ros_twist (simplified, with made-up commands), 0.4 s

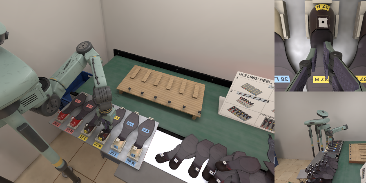R 379 -255 78, 0 0 -100, -15 99 0, 13. Base. Camera 91 -611 783, 60 38 -70, 56 -83 3

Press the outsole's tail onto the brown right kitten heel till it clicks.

twist: {linear: {x: 0.001, y: -0.001, z: -0.036}, angular: {x: 0.00, y: 0.00, z: 0.00}}
gripper: {position: 0.013}
cmd_vel: {linear: {x: 0.000, y: 0.000}, angular: {z: 0.000}}
